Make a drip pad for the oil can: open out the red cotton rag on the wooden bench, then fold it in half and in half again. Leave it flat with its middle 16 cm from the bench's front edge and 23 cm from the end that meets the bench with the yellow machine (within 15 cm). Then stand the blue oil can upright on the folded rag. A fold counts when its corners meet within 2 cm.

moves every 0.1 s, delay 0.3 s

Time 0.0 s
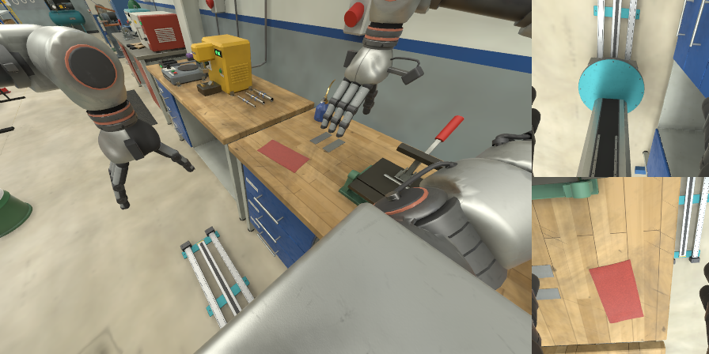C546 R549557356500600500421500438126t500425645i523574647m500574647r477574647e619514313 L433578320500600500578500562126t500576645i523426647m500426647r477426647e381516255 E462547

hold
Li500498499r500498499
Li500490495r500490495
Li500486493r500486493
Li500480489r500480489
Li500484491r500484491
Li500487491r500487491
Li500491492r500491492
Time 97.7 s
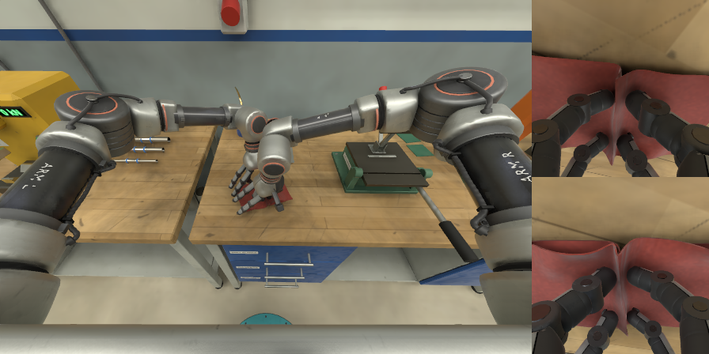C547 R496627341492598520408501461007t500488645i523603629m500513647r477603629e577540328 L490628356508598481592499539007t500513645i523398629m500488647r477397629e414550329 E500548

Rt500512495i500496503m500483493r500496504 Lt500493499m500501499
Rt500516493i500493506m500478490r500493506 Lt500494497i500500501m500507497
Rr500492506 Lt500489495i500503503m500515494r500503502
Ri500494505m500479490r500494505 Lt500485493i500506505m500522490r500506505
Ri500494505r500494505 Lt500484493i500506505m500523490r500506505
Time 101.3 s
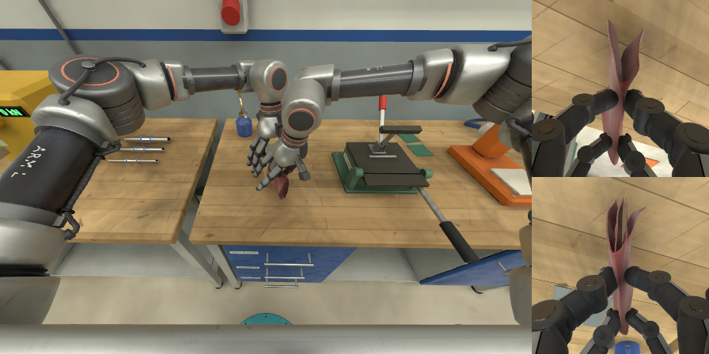C548 R511599344492598520408500461002t500491645i523586642m500511647r477578645e596526319 L504599360508598481592500539002t500510646i523422645m500491647r477421645e428536328 E500548

L505500502t500491496m500512495r500501501
Li500499500m500511496r500499500
Li500498500
Lm500512495
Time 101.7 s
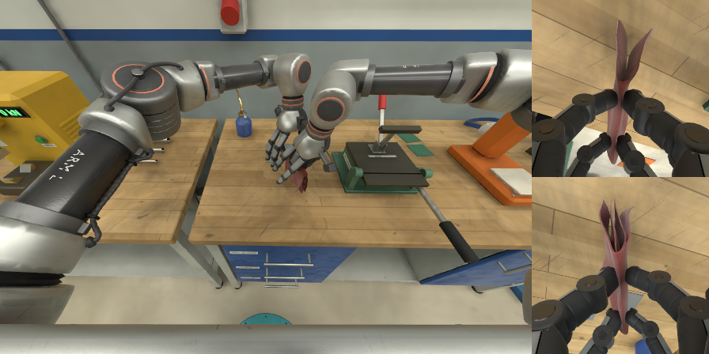C548 R523597348492598520408500461002t500491645i523586642m500511647r477578645e606528314 L517597363508598481592500539001t500510646i523423645m500491647r477422645e443538327 E500548

Lt500489495m500514494
Lt500491496i500501500m500512495r500501500
Lr500499500
Li500500499r500499499
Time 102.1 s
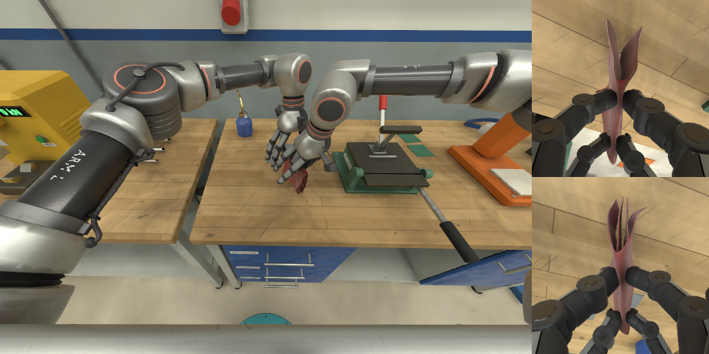C548 R523598348492598520408501461002t500491645i523586642m500511647r477578645e607528314 L517598363508598481592500539002t500510646i523421645m500490647r477422645e444539327 E500548

Li500498499r500498499
hold
hold
hold
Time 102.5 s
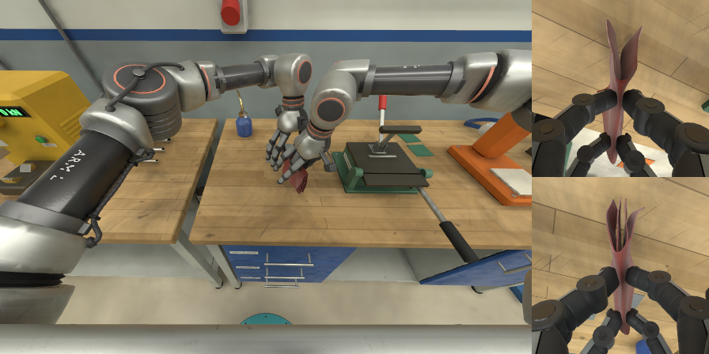C548 R523598348492598520408501461002t500491645i523586642m500511647r477578645e607528314 L517598363508598481592500539002t500510646i523422645m500490647r477421645e444539327 E500548

hold
hold
hold
hold
